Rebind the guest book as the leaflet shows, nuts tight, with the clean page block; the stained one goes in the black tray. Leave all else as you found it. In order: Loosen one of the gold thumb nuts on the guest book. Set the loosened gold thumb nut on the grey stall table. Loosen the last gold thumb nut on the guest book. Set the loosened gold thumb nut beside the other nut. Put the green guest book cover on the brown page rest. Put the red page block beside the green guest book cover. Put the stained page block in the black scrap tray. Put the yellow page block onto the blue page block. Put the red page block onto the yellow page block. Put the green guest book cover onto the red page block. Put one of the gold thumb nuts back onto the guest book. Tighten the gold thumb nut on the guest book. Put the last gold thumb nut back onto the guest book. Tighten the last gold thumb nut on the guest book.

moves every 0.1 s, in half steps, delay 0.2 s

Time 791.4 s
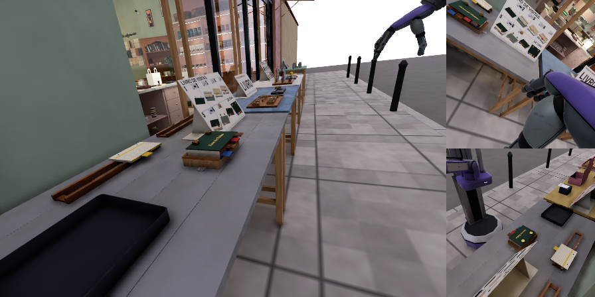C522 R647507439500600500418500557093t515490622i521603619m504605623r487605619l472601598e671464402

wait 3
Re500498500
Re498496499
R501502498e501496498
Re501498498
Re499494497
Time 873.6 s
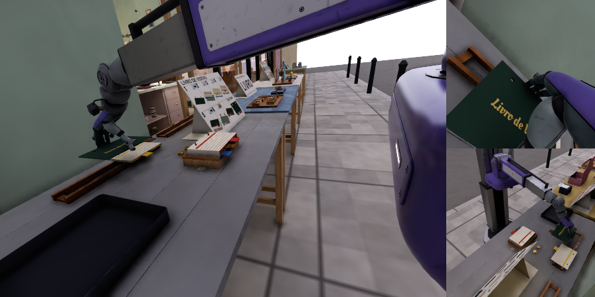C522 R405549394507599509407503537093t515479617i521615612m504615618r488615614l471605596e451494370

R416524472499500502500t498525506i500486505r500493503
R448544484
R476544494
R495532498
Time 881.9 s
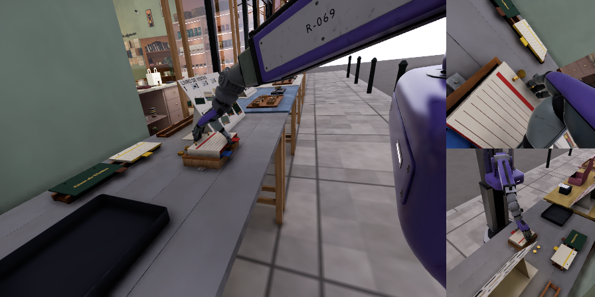C522 R485561419509598515407503536093t515480617i521613614m504613619r487612616l472604597e520503384

Rt500513504i500490504m500493502
Rt500514504
R502500501t500516504i500489504m500493502r500497501
hold
R500500500500502500500t500518504i500488504m500492502r500497501
Rt500519504
R502498501t500520505i500487505m500491502
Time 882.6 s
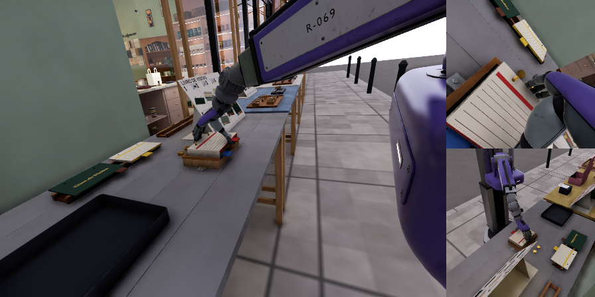C522 R485561419508598515407502536093t515481618i521612614m504612619r487612616l472602598e520503384

Rt500521505i500486505
R502492501t500522505
R501480498t500524505i499485505m500490502r500496501
R501468498
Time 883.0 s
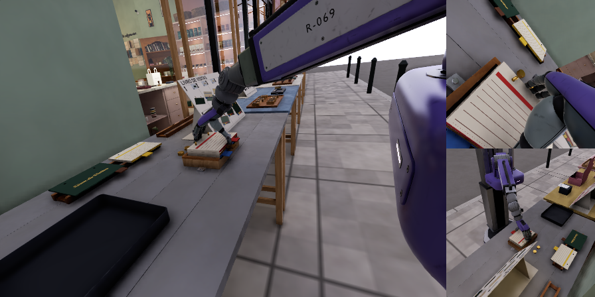C522 R485560419509598515407502536093t515481618i521612614m504612619r487612616l472602598e520503384

R503460499t500526505i499484505
R502466501t499527505i500484505m500490502r500498501
hold
hold
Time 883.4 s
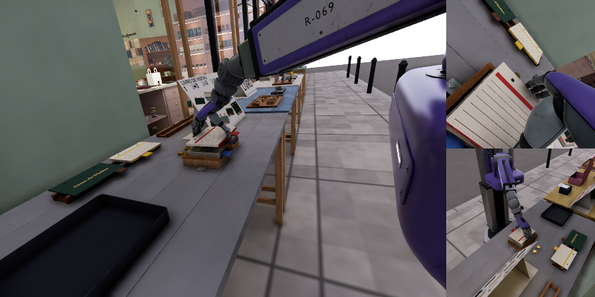C522 R485553419509598515407502536093t516482618i521612614m504611619r487611615l472602598e521497384

R501498498t499527505m501489502r500496502
hold
hold
R479488493500498500500r500495502
R455476482500496500500
